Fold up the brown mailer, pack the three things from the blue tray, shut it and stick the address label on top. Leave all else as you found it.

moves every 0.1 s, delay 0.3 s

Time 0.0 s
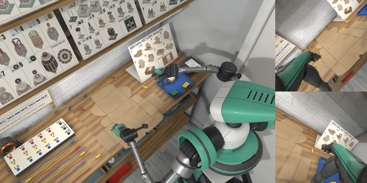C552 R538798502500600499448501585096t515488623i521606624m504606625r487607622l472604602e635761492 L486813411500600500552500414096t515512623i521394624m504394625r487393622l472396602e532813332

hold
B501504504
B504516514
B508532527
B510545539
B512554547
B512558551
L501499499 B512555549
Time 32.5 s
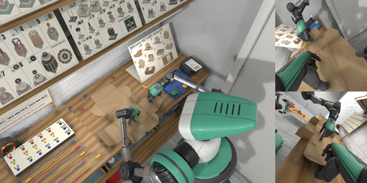C552 R534844496487599491420484442017t517524607i517569607m506544574r490541566l479539560e628803476 L500850462494600505439501421054t515501624i515407626m506457574r490460566l479461560e496816362

R473474477t500502499 L498516499
R470481473t501503498 Lt501497501
R477488480t501504498r500499500l500499499 Lt501496501i500497500
R500496503t501505498 L497515498t501495501
R522494519499500501500t501505498 Lt501495501i500496500
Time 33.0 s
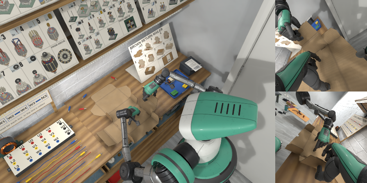C552 R524828487489599493420487441019t516522608i517569607m506544574r490541566l479540560e622800479 L501850463494600506438501421055t514503624i515409625m506457574r490460566l479461560e497816362

R529481517500500502500t501505498l501499499e527488505 Lt501495501
R524472498502500503500t501504498
R518477476504499503500t501500500l501500500
R516488459505498504500t500498501l500501500 Lt501495501
R515494452506498505500 Li500497500
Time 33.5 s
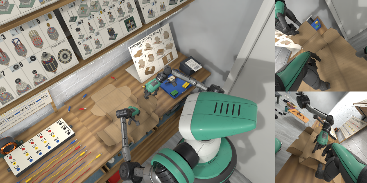C552 R529821488488599493421486441014t517527605i517569607m506544574r490540566l479538559e625798480 L500850463494600505438500421054t515501624i515407625m506457574r490460566l479461560e496816362

R514501454506498505500 Lt501495500
R511515460506498505500 Li500497500
R507531470505499504500 Lt501495500
R503544485504500504500
R500543496503500503500 Lt501495501
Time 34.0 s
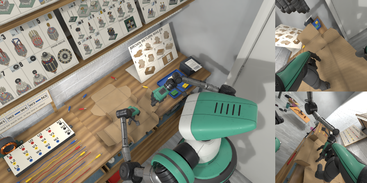C552 R537816467480598503423486437016t517525606i517569607m506544574r490540566l479539559e641795478 L500850462494600505438500421054t515500624i515407625m506457574r490460566l479461560e497816362

R500527502
Lt501494501
hold
Lt501494501
R498501502
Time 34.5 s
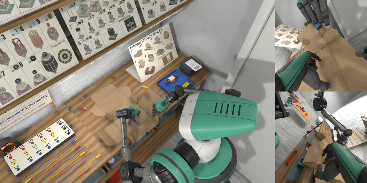C552 R539832461475596509424486436016t517525606i517569607m506544574r490540566l479539559e649798472 L500850462494600505438501421054t515500624i515407625m506457574r490460566l479461560e496816362

hold
R499505502502501501500t500504500i500496500 Lt501494501i499497500
R500514502508502506500t500505500
R500523502513502511500i500496500
R501526501515502513500i500495500 Lt501494501
R501522502514502511500 Li500496500
R500513501t500501500i500495500 Lt501493501i500502501m500500499r500500499l500500499
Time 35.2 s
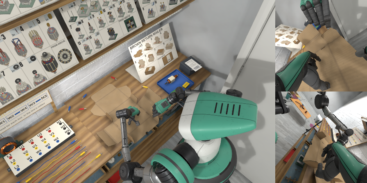C552 R539836461470594516424487436011t517529606i517566607m506544574r490540566l479539559e651797472 L500850462494600505438501421053t515500624i515407626m506457574r490460566l479461560e496816362

R499505502503501502500t500502500i500495500 Lt501489501i501508501m500500497r500500497l501500497
Rt500502500 Lt501482500i501516500
Rt500503500i500495500 Lt501471499i501526499m500500497r500500497
Rt500503500i500495500 Lt502469499i502527499m500500497r500500497l501500497
Rt500503500i500495500 Lt502474499i502522499m500500497r500500497
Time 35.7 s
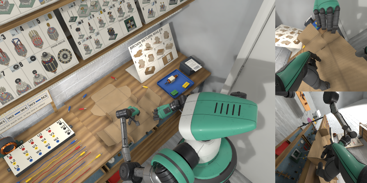C552 R539842462459586531424487436005t517532606i518560608m506544574r490540566l479539559e658797467 L500850462494600506438501421053t515500624i515408626m506456572r490460565l479461558e496816362

Rt500503500i500495500 Lt502488499i502510499m500500497r500500497
Rt500503500i500496500 Lt502498500i501500500m500500497r500500497l500500498
Rt500503500 Lt501502500i500496500m500500497l500500498
Rt500500499i500498499 Lt501505500i500494500m500500497r500499498
Rt501508495i502491494m500500498r500501498l500500499 Lt501506500i500492500m500499498l500499499
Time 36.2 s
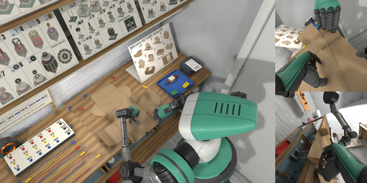C552 R539842462459586531424487436000t517536606i519553608m506543574r490540566l479539559e658797467 L500849463494600506439501421034t514487625i515421626m506456568r491460560l480461555e497816362

R497500503498500499500t502515491i503485489m500500497r500500497l500500497 Lt501508500i500491500m500499500r499498500
R495497505493499495500t503518488i504483486m500500497 Li500490500m500500502r499499501l500499501
R492494509489498491500m500500497r500500497 Lt501509500i500489500m500501503r499499502l500500502
R489493512486497488500t503519488i504482486m500500497r500500497l501501498 Lm500501504r500500503l500500503
R488495513485497487500m500500497l501501498 Lt501510500i500488500m500500504r500501503
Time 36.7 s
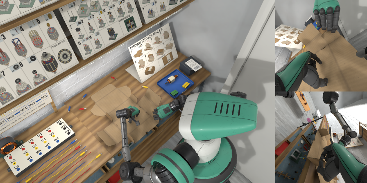C552 R538842462459587529424486436000t517537606i519551608m506544572r490540564l479539557e658797467 L500850463494600506439501421035t514488624i515421626m506456565r490459558l479460553e497816362

R487497514484497487500m500500497r500500497l501501498 Lr500501503l500501502
R486499516484497487500m500500497l500500498 Lm500500502l500501502
R485500516484497487500m500500497r500500497l500500498 Lm500500502r500500502
R485503516485497486500 Lt502510501
R485505515485498486500m500500497r499501498l500501498 Ll501500501
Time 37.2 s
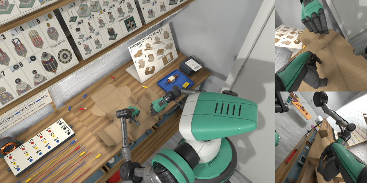C552 R535839466477597505425486436000t518538605i519551608m507544567r491540560l479540554e645801472 L500850463494600506439501421036t513488624i515418626m506456570r490460562l478460556e497816362

R485507515486498487500
R485510516489498490500 Lt503509500
R484512516493498493500t502518489m500501499r500502499l500501499 Lm500500501
R484515516495499495500 Li500498500r500500501
R485518515497499496500
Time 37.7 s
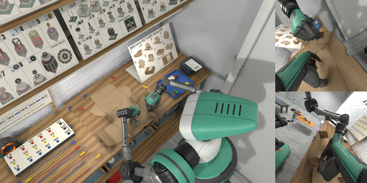C552 R529837471498598480424486436000t518538605i519552608m507544563r490541557l479541552e626804476 L501850463493600505439500421041t512489625i515410626m506456572r490459564l479461558e497816363

R487520514498499497500
R490519510498500498500
hold
R499510502500500499500
R500508500
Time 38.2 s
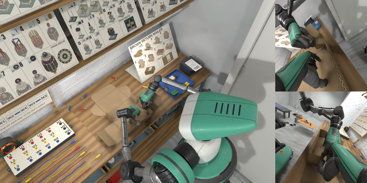C552 R523841478504596473425486436000t518538605i519552608m507545563r490542556l478542551e612803477 L501850463493600505438500421042t513489625i515409626m506456573r490459565l479461558e497816363

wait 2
Rt501517490r500501499
Rt501509496i502491494
Rt500499500i500499500r500499500
Ri500501500r500499500
Rt500498500i500502500
Rt500498500i500503500
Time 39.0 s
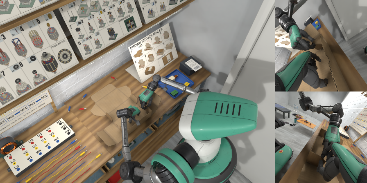C552 R522842479505596473424486436000t518538605i519552608m507545563r490543556l478542551e610803476 L501850463493600505438500421042t513489625i515409626m506456573r490459565l479461558e497816363

Rt500496502i500504500
Rt499491501i498511500m500499505r500500503l500499501
Rt499490501i498513500m500499506r500499503l501498505
Rt499493501m500500506r500499507l500498504
Rt500498500m500500506r500500505l501498506
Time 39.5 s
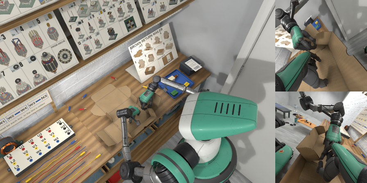C552 R522844479505596473424486436000t518535605i519555608m507545563r490542556l478542551e610803476 L501850463493600505438500421042t513490625i515409626m506456573r490459565l479461558e497816363

Rm500500506r500499503l500499504
Rr500500502l500499504
Rr500500502l500500502
Rr500500502
R499487501500500500500r500500502
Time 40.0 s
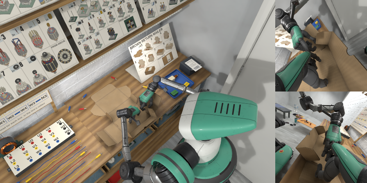C552 R522844479505596473424486436014t518526607i517568608m507544572r490541563l479539557e610803476 L501850463493600505438500421042t513490625i515409626m506456573r490459565l479461558e497816363

R500466500501500501500
R492458508504501504500
R481466521509503506500
R469480532512504509500
R464489537513504510500
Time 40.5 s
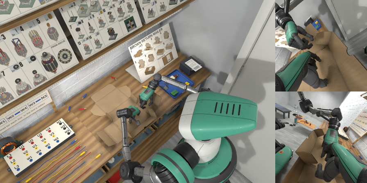C552 R522835478504597474425486436014t518526606i517568608m507544574r490541566l479539559e611802477 L501850463494600505438500421042t513490625i515410626m506456573r490459565l479461558e497816363

R462494539514504511500
R462495540515505511500
R467506535513505510500
R474523527510504508500e486499496
R483528516507502505500e492503496
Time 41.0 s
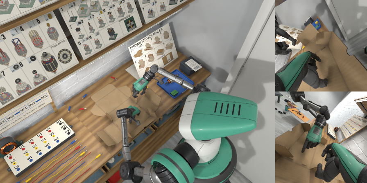C552 R506826495486599495423486438014t518526606i517568608m507544574r490541566l479539559e603796479 L501850463493600505438500421042t513490625i515409626m506456573r490459565l479461558e497816363

R492517508
hold
R499502502
hold
R498504501t500503500i501497500
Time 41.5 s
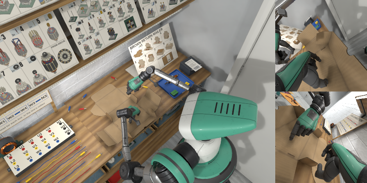C552 R497833505477597508422486440014t518526606i517568608m507544574r490541566l479539559e596795478 L501850463494600505438500421042t513490624i515410626m506456573r490459565l479461558e497816363

R498513501t500505500i501495500
R498522500
R499528500i500495500
R499526500i500495500
R499517501t500501500i501495500
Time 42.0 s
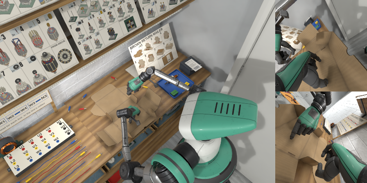C552 R497836505476597508421486440009t518529606i518564608m507544574r490541566l479539559e596796478 L501850463493600505438500421042t513490624i515410626m506456573r490459565l479461558e497816363

Rt500502500i501495500
R499504501t500503500i501495500
Rt500504500i500495500
Rt500504500i500495500
Ri500496500
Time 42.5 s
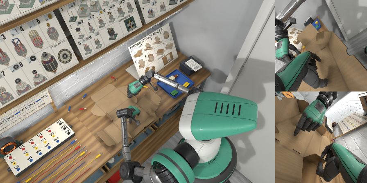C552 R497843505476597509422486440003t518533606i519557608m507544573r490541566l479539559e595798476 L501850463493600505438500421042t513490624i515409626m506456573r490459565l479461558e497816363

Rt500503500
Rt500499499i500499499
Rt501507495i502492494m499500500r500500499l500500499
Rt502514491i504486490m500500497r500500497l501500497
Rt502518488i504483486
R500502500500501500500t502517489i504483487m500500497r500500497
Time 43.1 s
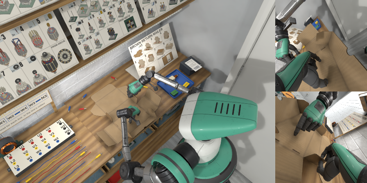C552 R497843505476597509422486440000t518536606i519552608m507543573r490541566l479539559e595798476 L501850463493600505438500421042t513490624i515409626m506456573r490459565l479461558e497816363

R502499499502501501500t502518489i504482487m500500497r500500497l501501498
R505495496505500503500m500500497l501500498
R508493492507500505500i504482486m500500497r499500497l500500498
R511492490508500506500m500500497r499500497l500500498
R513493488508500506500
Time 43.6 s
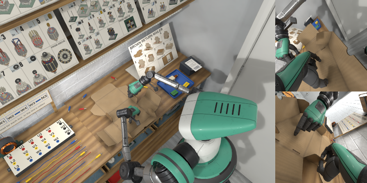C552 R497842504474596512422486439000t518538606i519551608m507544568r491541561l480540555e599800476 L501850463494600505438500421042t513490624i515409626m506456573r490459565l479461558e497816363

R514494486508500506500t503518488m500500497r500501497l500501498
R514494485506499505500
R515496484
R516499483499499500500m500501499r500501499l500501499
R516503483497499498500
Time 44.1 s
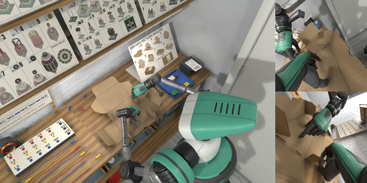C552 R502839499464590524423486437000t517538606i519551609m507544564r490541558l479540552e611804476 L501850463494600505438500421043t515490625i515408626m506456573r490459565l479461558e497815363

R516506483497499497500
R515509484497499497500r500501499e517499500
R515513485497500497500
R512514487
R508511492
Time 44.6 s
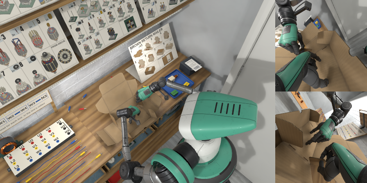C552 R510839491464591523425486436000t516538606i519552609m507545563r490542556l478541551e621805475 L501850463494600505438500421043t515490625i515408626m506456573r490459565l479461558e497815363

hold
hold
R501503500
R503505497
R505508495
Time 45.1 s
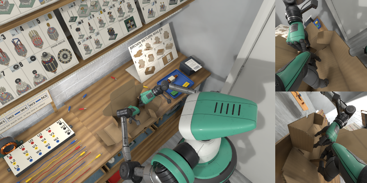C552 R514843487465591521424486436000t515538606i519551608m507545563r490542556l478541551e627806474 L501850463493600505438500421043t514490624i515408626m506456573r490459565l479461558e497816363

R504507495t506518488
hold
hold
R501503499 L497497496499500499500t501502499i500506500
R501502499 L498477496499501499500t502487498i501520500m500500498r500500499l500500499
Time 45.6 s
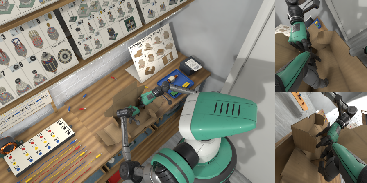C552 R515844486465591521424486436000t515538606i519551608m507545563r490542556l478541551e628806474 L501850463494600505438500421043t515490625i515408626m506456573r490459565l479461558e497816363

R500501500 L500457499501502499500t503468494i503537496m500500497r500500497l500500498
L501449498t504458488i504542489m500500497l501500497
R501501500 L499455487501501498500t499516499i499485497m500500503r500500502l500500502
L493464476501500497500t498526497i498476491
L487477464502498495500t498523490i498478487
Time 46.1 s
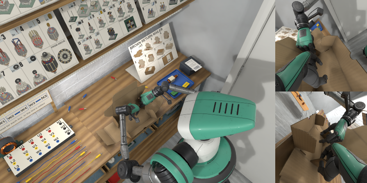C552 R515844486466592521424486436000t516538606i519551608m507545563r490542556l478541551e628806474 L500839462494600504437500422012t517472622i517435624m506456571r490459563l479461557e494814363

L483487457502497494500t500503486i500499486
L482495452502497494500t501492489i501508493
L483497454502497494500t501491496i501510499
L489500470i501505500e503505471
Lt500497500i500504500
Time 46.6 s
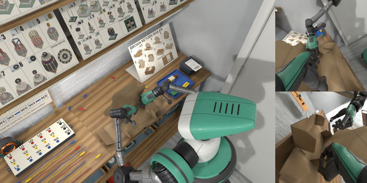C552 R515844486466592521424486436000t516538606i519551608m507545563r490542556l478541551e628806474 L496825447501600508439507421029t516484609i516423608m506456574r490459566l478461559e490813354

L500501499i500502500
Li500502500
R500500500 L500500500500500500500t500497500
Rt507518488 Lt501491497i502509496m500500499r500500499l500500499
Lt502482493i503517491m500500497r500500497l501500497
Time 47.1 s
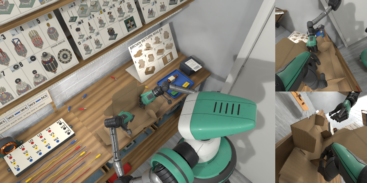C552 R515843486466592521424486436000t516538606i519551608m507545563r490542556l478541551e628806474 L492824437505599510441511420017t517476607i517432608m506456574r490459566l478461559e490815342

Lt503477489i505521488
Lt502482492i503514493m500500497r500500497
Lt499511505i497488507m500500503r500500502l500500502
L496505491500499499500t498514506i497485507m500500502r500500502l500500502
R501502499 L492513479501498497500t499514505
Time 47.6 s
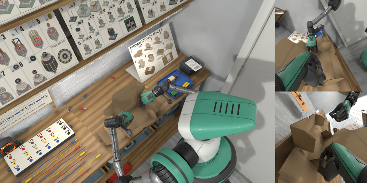C552 R515843486466592521424486436000t516538606i519551608m507545563r490542556l478541551e628806474 L492824437505599510441511420000t519460601i520447600m506456571r490460563l479461557e490815342

R501503499 L492513479i499493502m500500501r500500502l500500502
L496507489
L499501498500500499500l500500501
hold
hold
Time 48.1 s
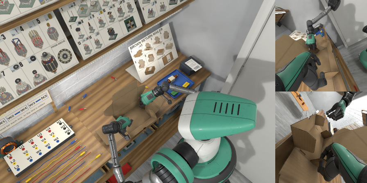C552 R515844486466592521424486436000t516538606i519551608m507545563r490542556l478541551e628806474 L490828431507599511443514419014t517473607i517433608m507456574r490460565l479461559e492816335

L499510501500501500500t500496500i500503500
L498520502t500495500i500505500
L498525503500501500500
L498523503i501505500
L498515501t500499500i501505500
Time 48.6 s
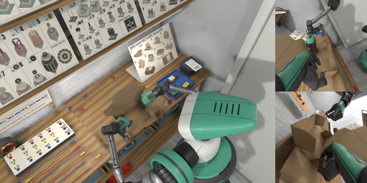C552 R515844486466592521424486436000t516538606i519551608m507545563r490542556l478541551e628806474 L490831431508599511443514419012t517472607i517434608m507456574r490460566l479461560e492816334

Lt500499500i501505500
Rt508518488 Lt500498500i500505500
Lt500497500i500505500
Lt500496500i500505500
Li501505500
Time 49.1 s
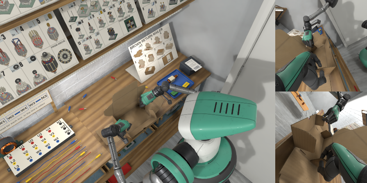C552 R515844486466592521424486436000t516538606i519551608m507545563r490542556l478541551e628806474 L489838431508599512442514420004t517468607i519441608m507457572r490460566l479461560e494817333

Lt500497499
Lt501498498i501503498m500500501r500500499l500500499
Lt501492494i501507494m500500499r500500497l500500498
Lt502486490i503512490m500500497l501500497
L501502500t502484490i503512491m500500497r500500497
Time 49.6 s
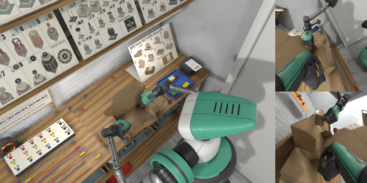C552 R515844485466592521424486436000t517538606i519551608m507545563r490542556l478541551e628806474 L489838431508599512442514420000t517464607i519448608m507457572r490460566l479461560e494817333

L500501502t502483490i503514491m500500497r500500497l501499497
L496501507499500499500m500500497r500500497
L491502513498500498500m500500497r500500497l501500498
L486506517498500498500m500500497r500500497l500500498
L483509519498500498500
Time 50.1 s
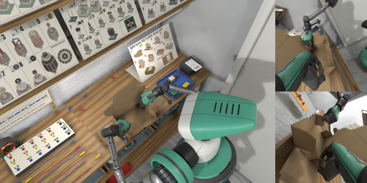C552 R515844485466592521424486436000t517538606i519551608m507545563r490542556l478541551e628806474 L489838432508599512442514420000t518464606i519449606m507456568r490460562l479460556e494817333

L485511517499500498500i503514490m500500497r500499497l500500498
L487512513499500498500
L490513510t503484491m500499498l500499498
L491513509
L495509506i503515489r499499499
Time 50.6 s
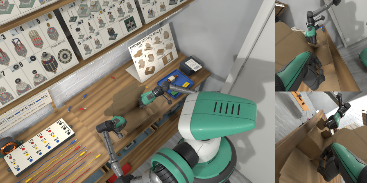C552 R515844485466592521424486436000t517538606i519551608m507545563r490542556l478541551e628806474 L482841439512599509442514420000t517463605i520449607m507456564r490459558l479460553e491816343

hold
Rt508517490i504484487l500501500
Ri504483486 Lr500498499l500499500
Rt508518489
L499504500497501497500
L499503500493501492500
